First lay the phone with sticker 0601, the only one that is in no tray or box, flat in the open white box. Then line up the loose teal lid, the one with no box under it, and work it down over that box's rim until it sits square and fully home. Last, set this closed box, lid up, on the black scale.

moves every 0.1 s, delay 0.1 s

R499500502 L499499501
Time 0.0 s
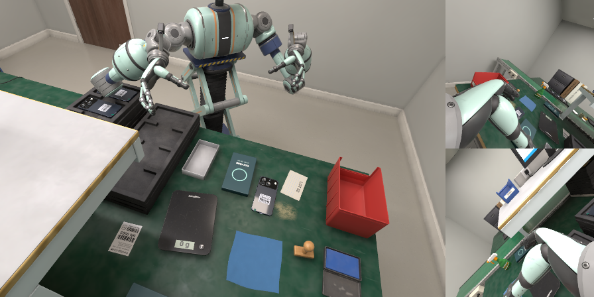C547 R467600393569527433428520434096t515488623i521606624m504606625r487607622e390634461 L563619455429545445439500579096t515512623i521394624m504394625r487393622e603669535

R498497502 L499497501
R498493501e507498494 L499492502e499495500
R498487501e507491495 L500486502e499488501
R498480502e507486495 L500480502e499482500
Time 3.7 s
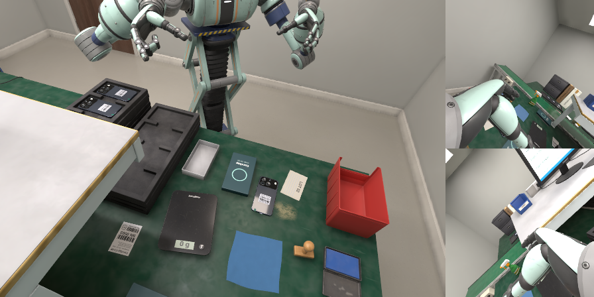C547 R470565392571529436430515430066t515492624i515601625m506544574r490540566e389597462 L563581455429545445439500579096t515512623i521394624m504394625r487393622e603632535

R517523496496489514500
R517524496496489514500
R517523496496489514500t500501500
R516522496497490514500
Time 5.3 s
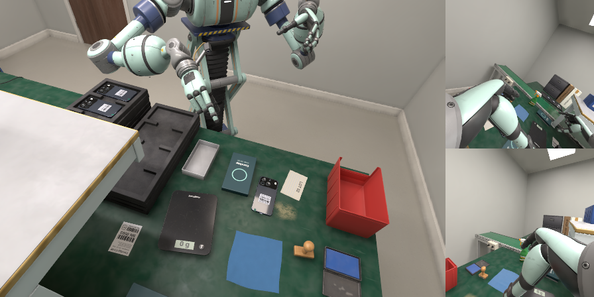C547 R503609384555577467503459409062t515494624i515599625m506544574r490540566e402606455 L563581455429545445439500579096t515512623i521394624m504394625r487393622e603632535

R520524497496489514500
R520525496496490514500e525504486
R520525496496490514500
R520525496497489514500
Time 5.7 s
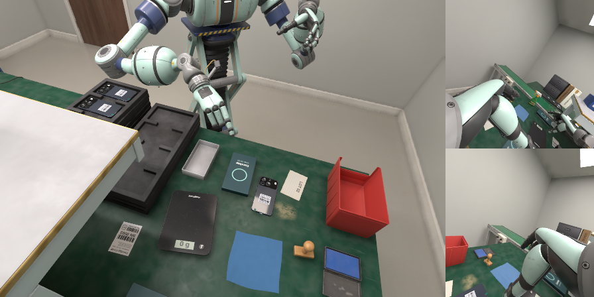C547 R512620382542586469527456414062t515494624i515599625m506544574r490540566e409607451 L563581455429545445439500579096t515512623i521394624m504394625r487393622e603632536

R520526497497489515500
R520526497496489515500
R521526497496489514500
R521526496496489514500
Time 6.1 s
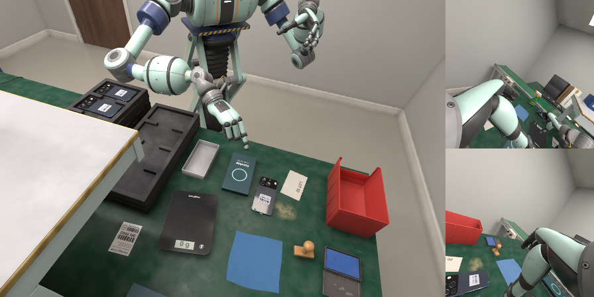C547 R521633380527591470551460424062t515494624i515599625m506544574r490540566e419608447 L563581455429545445439500579096t515512623i521394624m504394625r487393622e603632536

R520526497496489514500
R520526497496489514500
R520526497497490514500
R521526498497489514500
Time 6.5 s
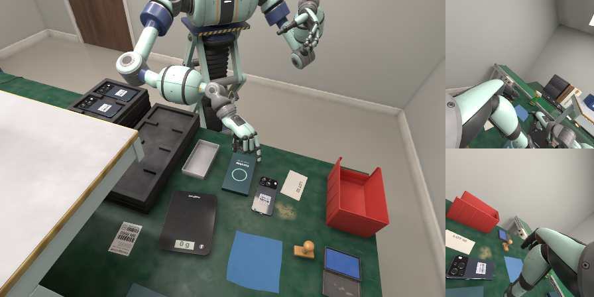C547 R530645378512594467570468436062t515494624i515599625m506544574r490540566e431609444 L563581455429545445439500579096t515512623i521394624m504394625r487393622e603632536

R521528498496489514500
R520530497496489515500e543498494
R521532498496489515500e547498495
R521535498496489514500
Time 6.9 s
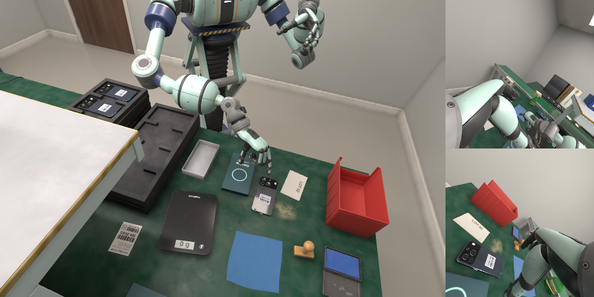C547 R539658376497592462585483451062t515494624i515599625m506544574r490540566e445608442 L563581455429545445439500579096t515512623i521394624m504394625r487393622e603632536

R520538499497490513500
R517538500497491511500
R513536502497493509500
R509535503498495507500
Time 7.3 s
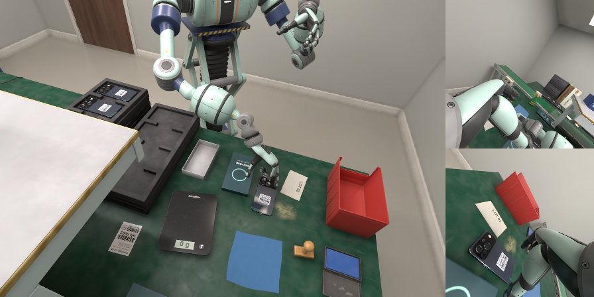C547 R547675375486589456593497464062t515494624i515599625m506544574r490540566e462611445 L563581455429545445439500579096t515512623i521394624m504394625r487393622e603632535

R506528503499497504500
R503522504499498502500
R500512505500498501500
R497504506500499501500
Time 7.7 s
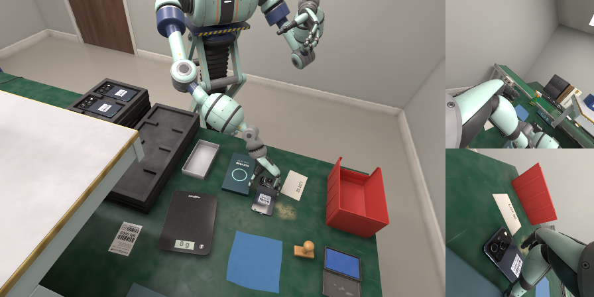C547 R551687374483587453595502469065t513492624i515599625m506544574r490540566e472614448 L563581455429545445439500579096t515512623i521394624m504394625r487393622e603632535

hold
Rt504503501
hold
R494503505t505504501
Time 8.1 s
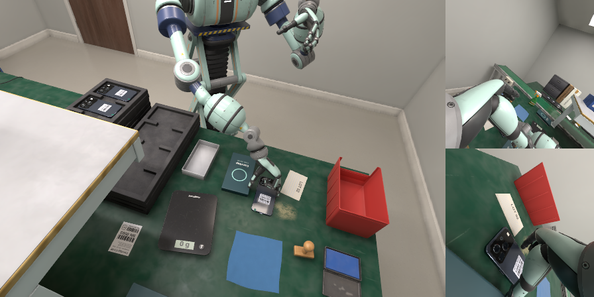C547 R551687374482586453595503469065t512492624i515599625m506544574r490540566e472614449 L563581455429544445439500579096t515512623i521394624m504394625r487393622e603632536

R491506505
R489507504501500498500t506505502
R487508503t507504502
R487508503500499498500t508504502
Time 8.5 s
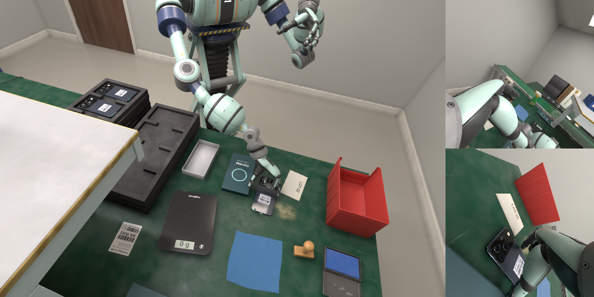C547 R551687374482587453595503469063t511494624i515599625m506544574r490540566e471614448 L563581456429544445439500579096t515512623i521394624m504394625r487393622e603632536

R488507503t509503501
Rt510503501
R491506503t510502501
R491505504t510502501
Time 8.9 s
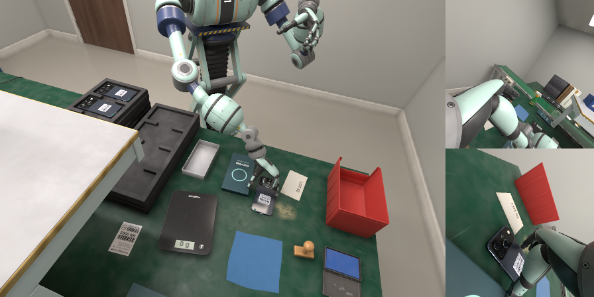C547 R550687374482586453595503469061t512495625i515599625m506544574r490540566e470614448 L563581456429544445439500579096t515512623i521394624m504394625r487393622e603632536

R492504504t510501500
R493504504t510500500
R493503504
Rt509499500
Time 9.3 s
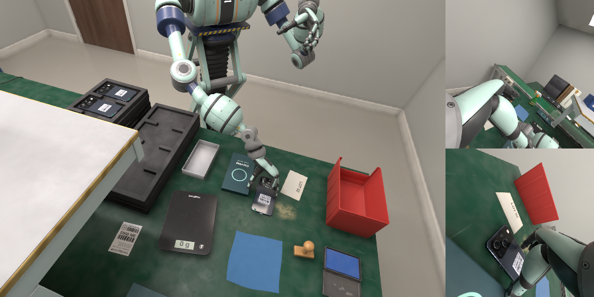C547 R549686374482586453595503470060t515496625i515599625m506544574r490540566e469614448 L563581456429544445439500579096t515512623i521394624m504394625r487393622e603632536

hold
hold
R494504505t503500499i499497500
Rt501504499i500493500
Rt500507500i500491500
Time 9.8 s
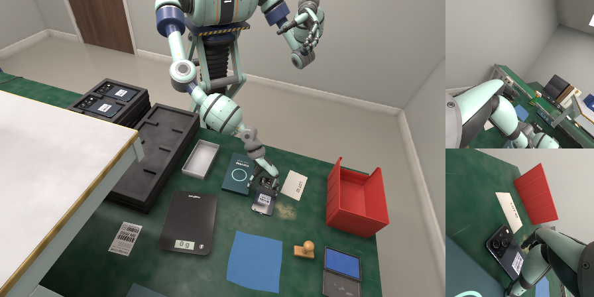C547 R549686374483587453595503470059t515496624i515597625m506544574r490540566e468614447 L563581456429544445439500579096t515512623i521394624m504394625r487393622e603632535

Ri500490500
Rt502508501i500495500
Ri500497500
hold
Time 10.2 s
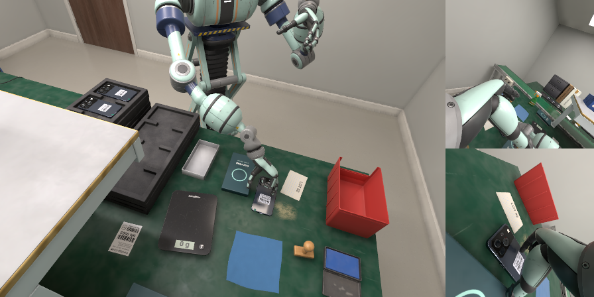C547 R548686374483587453595503469052t512498624i515586625m506544574r490540566e468614447 L563581456429544445439500579096t515512623i521394624m504394625r487393622e603632536

R496502504t503507501i500499500
Rt503507501
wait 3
Rt504502501i500499500
Rt504507501i500494500m500500499r500500499
Rt504513501i501489500m500500497r500500497
Rt504520501i501485499m500500497
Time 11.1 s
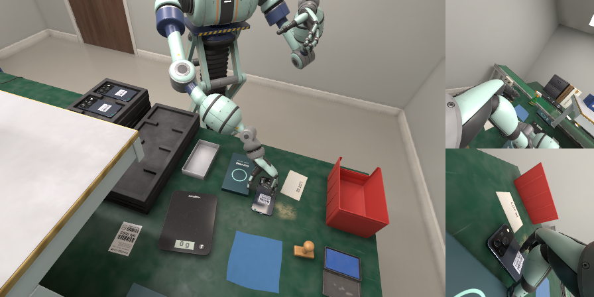C547 R548686374483587453595502470048t511500624i515582625m506544573r490540566e468614447 L563581455429544445439500579096t515512623i521394624m504394625r487393622e603632535

Rt504507500i500506500m500499500r500500499
Rt505506500i499511500m500500503r500500502
Rt506504500
Rt508506500
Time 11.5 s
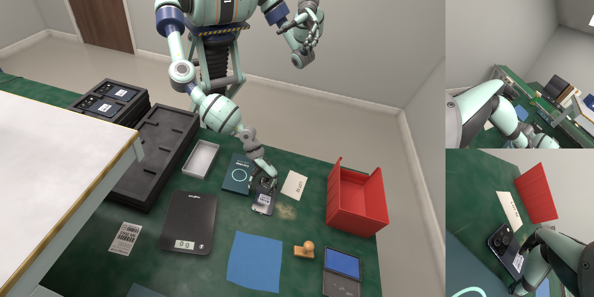C547 R548687373483587453595502470044t510505624i515584625m506543574r490540565e468614447 L563581455429545445439500579096t515512623i521394624m504394625r487393622e603632535

hold
Rt509507501
Rt510508501
Rt510508501
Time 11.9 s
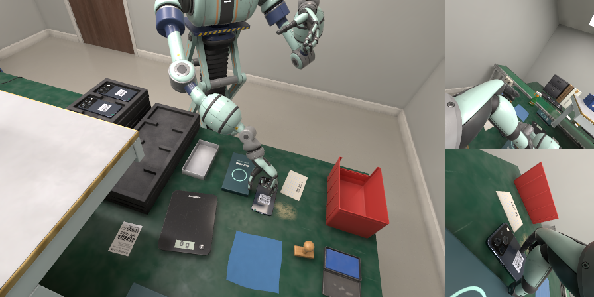C547 R548686373483586453595502470044t511505624i515585625m506544574r490540566e468614447 L563581455429545445439500579096t515512623i521394624m504394625r487393622e603632535

Rt511509501
hold
Rt512510500
Rt512510500
Rt513510500
Rt513510500
Rt513511500
Rt513511500
Rt513511500
Rt514512500
Rt513512500
hold
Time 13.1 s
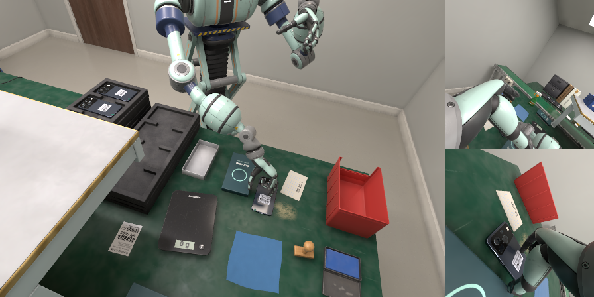C547 R548686373482586453595503470043t513507624i515585625m506544574r490540566e468614447 L563581456429545445439500579096t515512623i521394624m504394625r487393622e603632536

Rt513512499
Rt512513499
hold
Rt512511500
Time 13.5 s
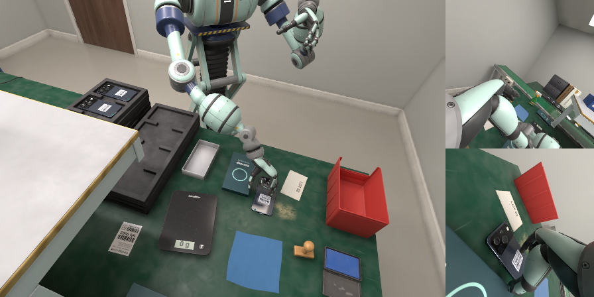C547 R548686373482586452595503470039t514511624i515585625m506544574r490540566e468614447 L563581456429545445439500579096t515512623i521394624m504394625r487393622e603632536

R498505506501501498500t510505500
Rt501497501
Rt492491501
Rt491490500
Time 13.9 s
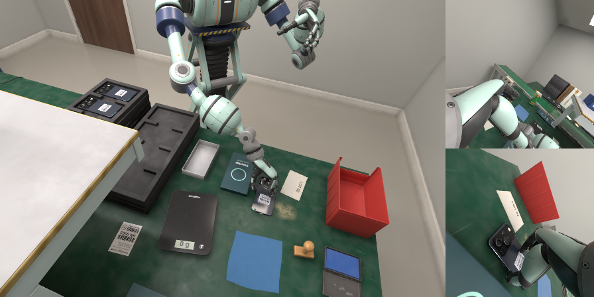C547 R548688373484587453595502469032t523517624i515585625m506544574r490540566e468615448 L563581455429545445439500579096t515512623i521394624m504394625r487393622e603632535

R498497506
R498497506
R498497506
R497497506
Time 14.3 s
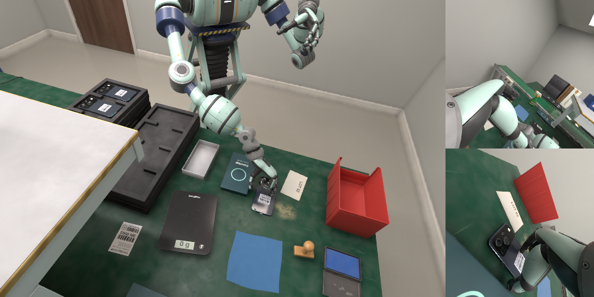C547 R548687374484587453595501469041t516509624i515585625m506544574r490540566e467615447 L563581455429545445439500579096t515512623i521394624m504394625r487393622e603632535

hold
hold
hold
R502497504t499497500i500502500
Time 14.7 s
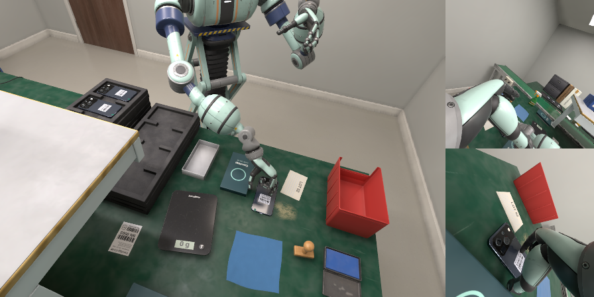C547 R548687374484587453595501469041t515509624i515585625m506544574r490540566e467615447 L563581455429545445439500579096t515512623i521394624m504394625r487393622e603632535

R506495503t499494500i500506500
R507494503t500491500i500509500
R506494503t500490500i500510500
R505494503500500501500t500491500i500508500
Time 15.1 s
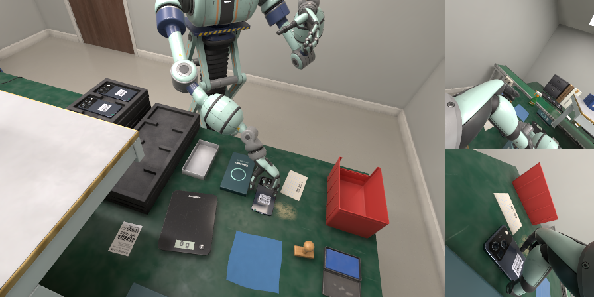C547 R551686373484587454595501469052t515501624i515593625m506544574r490540566e472614448 L563581455429545445439500579096t515512623i521394624m504394625r487393622e603632535

R504493503
R502495505
hold
hold
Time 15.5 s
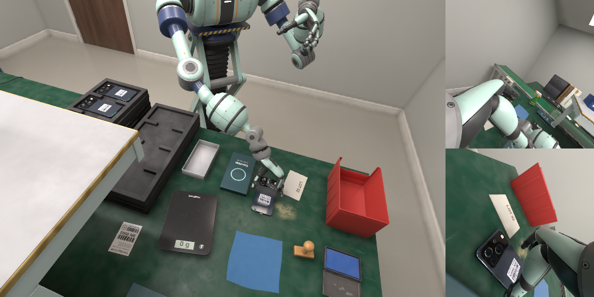C547 R554685372483587454595502469063t515494624i515599625m506544574r490540566e475613449 L563581455429545445439500579096t515512623i521394624m504394625r487393622e603632535

hold
R496498506
R497500507
R497502507500501500500
R497503507
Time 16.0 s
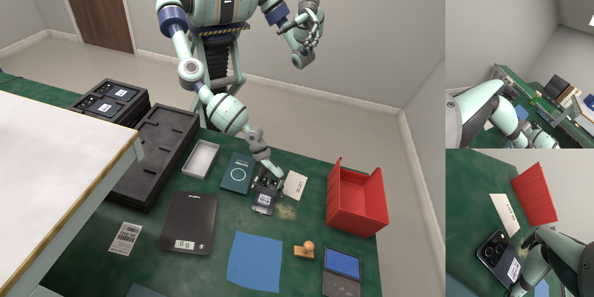C547 R554686372483587454595502469063t515494624i515599625m506544574r490540566e477613450 L563581455429545445439500579096t515512623i521394624m504394625r487393622e603632535

R496502507
R496502508
R496501508
R496500508
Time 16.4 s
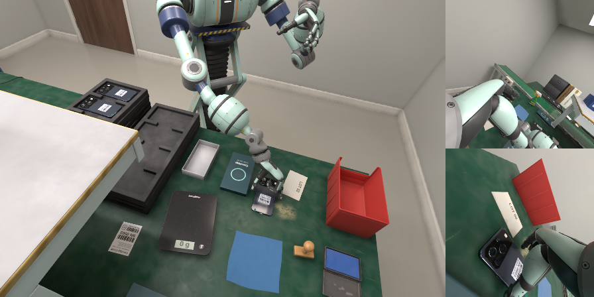C547 R554689372483587454595502468063t515494624i515599625m506544574r490540566e479614451 L563581455429545445439500579096t515512623i521394624m504394625r487393622e603632535

R496499508
R496498508
R495497509
hold
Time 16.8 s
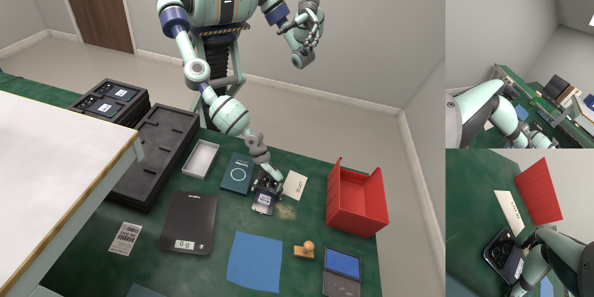C547 R554690372483587454595502468063t515494624i514599625m506544574r490540566e481614452 L563581455429545445439500579096t515512623i521394624m504394625r487393622e603632536

R495496508501499501500i501500500
hold
hold
hold
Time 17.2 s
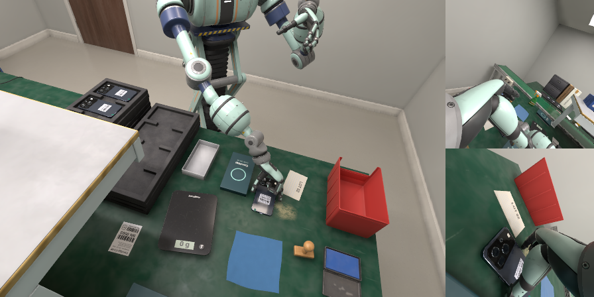C547 R554690372483587454595503469063t515494624i514599625m506544574r490540566e482614453 L563581455429545445439500579096t515512623i521394624m504394625r487393622e603632536

R494496509500501500500
Ri502501500
hold
hold
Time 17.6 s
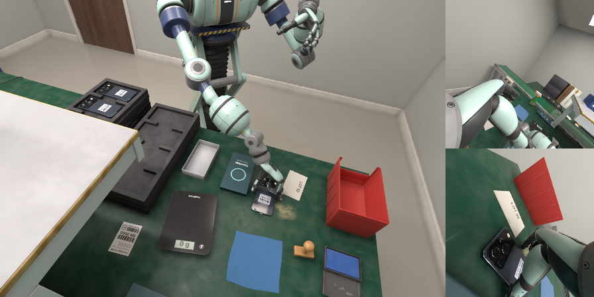C547 R554690372483587454595502469063t515494624i515600625m506544574r490540566e481614452 L563581455429545445439500579096t515512623i521394624m504394625r487393622e603632536

Rt501505500i501496500
Rt500508500i500492500
Rt500510500i500489500
Rt500502500i501495501
Rt500504501i501495502m500500499
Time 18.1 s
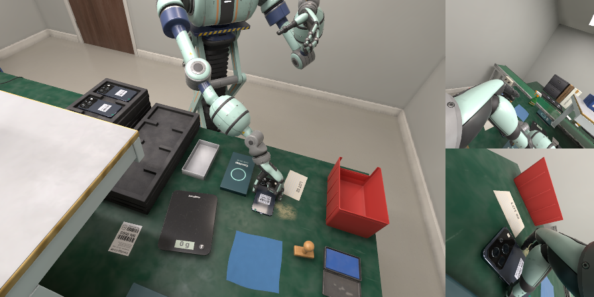C547 R554690372483587454595502469052t515501624i514594625m506544574r490540566e481614452 L563581455429545445439500579096t515512623i521394624m504394625r487393622e603632536

Rt500509501i501490502m500500497r500500497
Rt501519500i502481500
Ri502481500m500500497r500500497
Rm500500497r500500497
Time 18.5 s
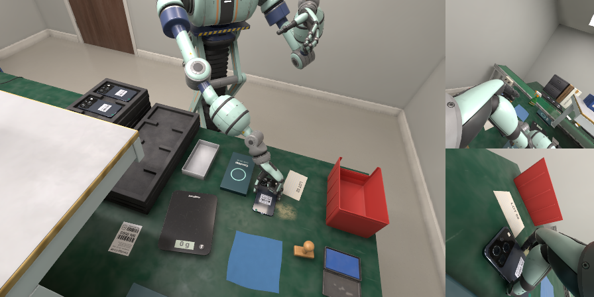C547 R554690372483587454595502469049t515504625i514591626m506544571r490540563e481614452 L563581455429545445439500579096t515512623i521394624m504394625r487393622e603632536

Ri502483500m500500497r500500497
Rm500500497r500500497
Rm500500497r500501497
hold
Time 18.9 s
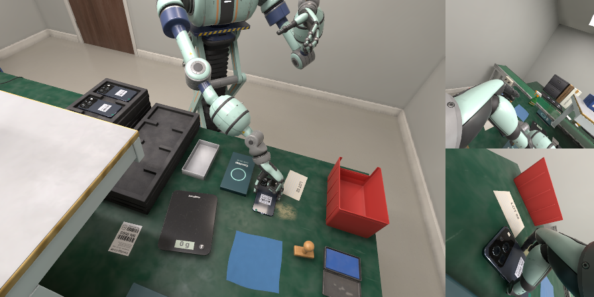C547 R554690372483587454595502469049t515504625i514591625m506544567r490541558e481614452 L563581455429545445439500579096t515512623i521394624m504394625r487393622e603632536

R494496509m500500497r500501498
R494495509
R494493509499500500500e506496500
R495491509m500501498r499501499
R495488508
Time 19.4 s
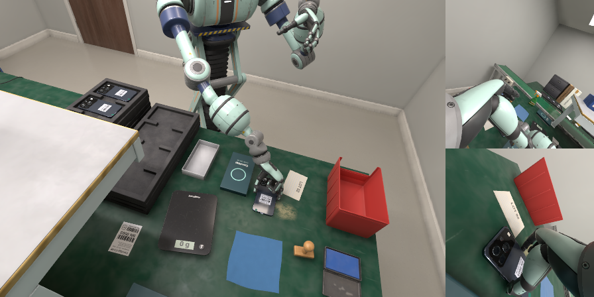C547 R554690372483587454595502469049t515504625i515591625m506544564r490542557e479613451 L563581455429545445439500579096t515512623i521394624m504394625r487393622e603631536

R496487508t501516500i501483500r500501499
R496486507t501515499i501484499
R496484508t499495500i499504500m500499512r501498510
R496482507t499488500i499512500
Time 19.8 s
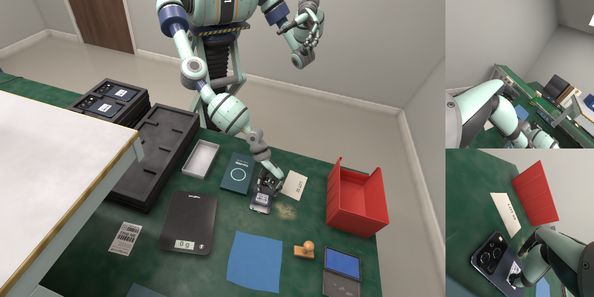C547 R554685372483587453595502469022t516521624i516572625m506545563r490543556e475611448 L563581455429545445439500579096t515512623i521394624m504394625r487393622e603632536

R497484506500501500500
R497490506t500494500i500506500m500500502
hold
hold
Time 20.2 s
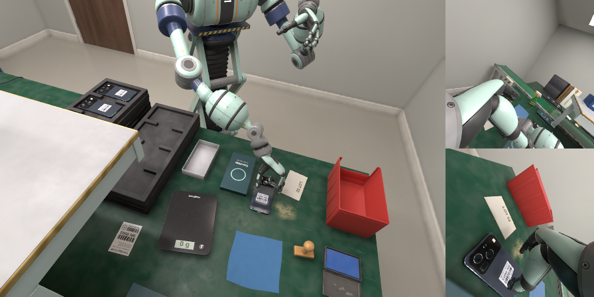C547 R553681372482587453595502468041t515509625i515585626m506544574r491541566e473609447 L563581455429545445439500579096t515512623i521394624m504394625r487393622e603632536

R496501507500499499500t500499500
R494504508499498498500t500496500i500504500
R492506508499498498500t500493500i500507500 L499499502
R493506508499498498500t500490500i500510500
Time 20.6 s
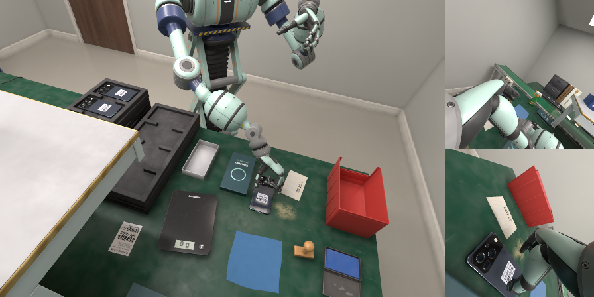C547 R553683373485587452595500470045t515506625i515588626m506544574r491541566e470611447 L563581455429545445439500579096t515512623i521394624m504394625r487393622e603632536

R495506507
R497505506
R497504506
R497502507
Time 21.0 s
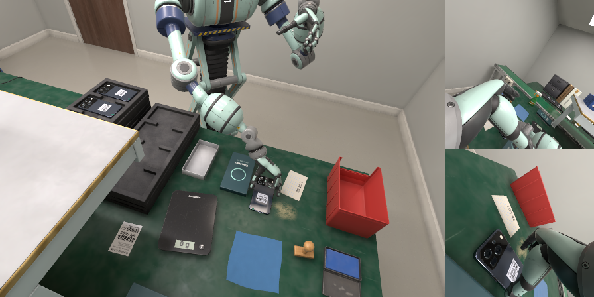C547 R552686373487587452596498471058t515497625i515597626m506544574r491541566e470613447 L563581455429545445439500579096t515512623i521394624m504394625r487393622e603632536

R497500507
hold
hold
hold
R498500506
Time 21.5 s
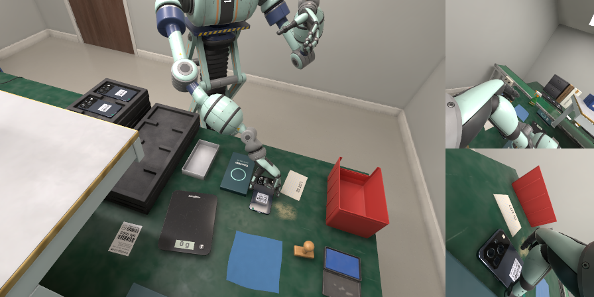C547 R551687373487587452596498471058t515497625i515597626m506544574r491541566e470613448 L563581455429545445439500579096t515512623i521394624m504394625r487393622e603632536

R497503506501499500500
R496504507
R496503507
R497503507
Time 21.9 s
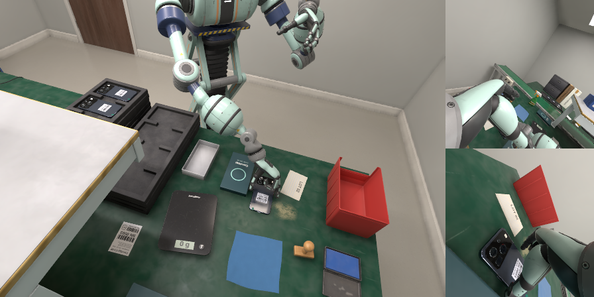C547 R551689373487587452596498472058t515497625i515597626m506544574r491541566e471614448 L563581455429545445439500579096t515512623i521394624m504394625r487393622e603632536

R497502507
R497500507
R497499507
R496499507
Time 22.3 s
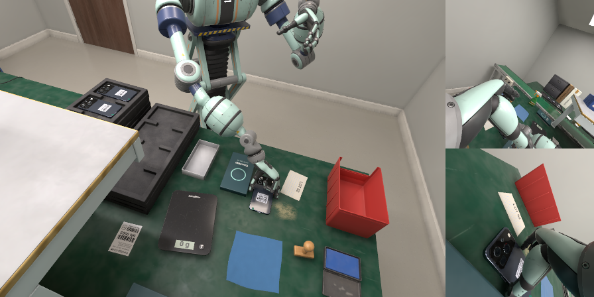C547 R552691373487587452596498472059t514496624i515597626m506544574r491541566e473615449 L563581455429545445439500579096t515512623i521394624m504394625r487393622e603632536

Rt501501500
Rt501503501i500498501
Rt501508501i500493501m500500497r500500497
Rt501509501i501492501
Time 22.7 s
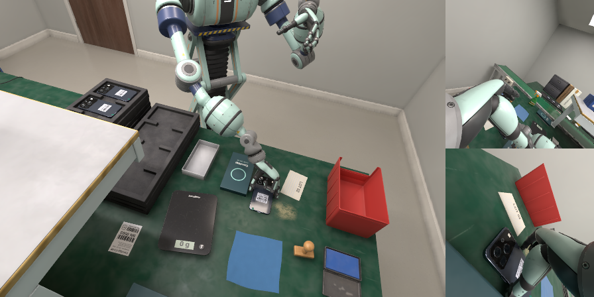C547 R552691373487587452596499472058t514497625i514595626m506544573r491541565e473615449 L563581455429545445439500579096t515512623i521394624m504394625r487393622e603632536

Rt501514501i501488501m500500497r499500497
Rt501514501i501488501m500500497r499500497
Rt502514501i501487501m500500497
Ri501487500m500500497r500500497
Rm500500497r500501497
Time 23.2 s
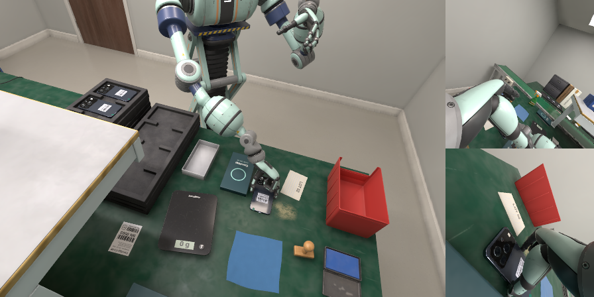C547 R552690373487587452596498472050t513502625i514590627m506544568r490541560e473615449 L563581455429545445439500579096t515512623i521394624m504394625r487393622e603632536

Rm500500497
Rt502514500m500500497r500501497
hold
R496498508i501487500m500501498r500501498
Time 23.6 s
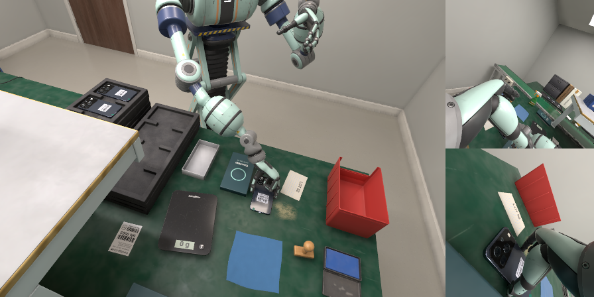C547 R552690373487587452596498472050t513502625i514590626m506544564r490542557e473615449 L563581455429545445439500579096t515512623i521394624m504394625r487393622e603632536

R496497508
R497496507t503515500i502485500
R497493507
R497491507
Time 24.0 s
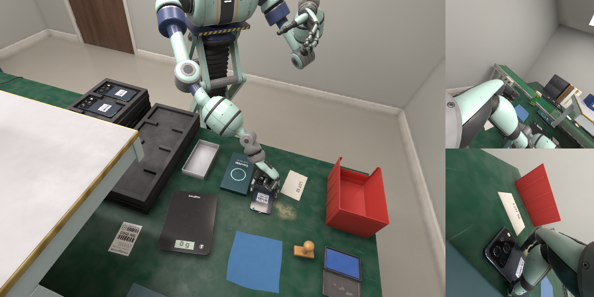C547 R551690373487587452596499472050t515503625i516590626m506545563r490543556e472615449 L563581455429545445439500579096t515512623i521394624m504394625r487393622e603632536

R497488506
R497487506t499515500i500486500m500500499
R497488506
hold
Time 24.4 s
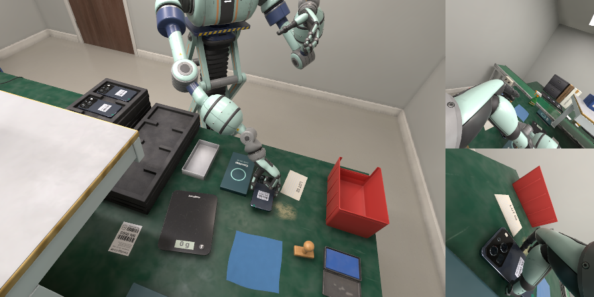C547 R551686373487587452596498472050t515503625i516590626m506545563r490543556e469613447 L563581455429545445439500579096t515512623i521394624m504394625r487393622e603632536

hold
hold
hold
hold
